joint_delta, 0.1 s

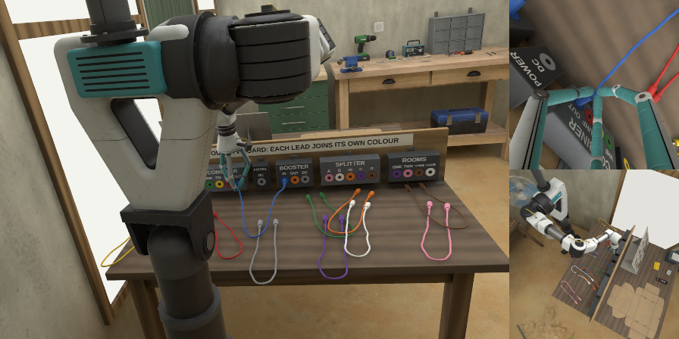R joints 88 4 -120 85 84 -59 -42, 578 90 64, 11 0 -99, -60 80 -6, 4, tips 0 -7 198, 6 7 200, -2 8 198. Torso joints 483. Base. Camera -497 -338 616, 87 29 -40, 27 -96 -11

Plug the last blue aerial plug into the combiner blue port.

R505507494520475513520505t500512496i479484490m513486493 T499 B500500500
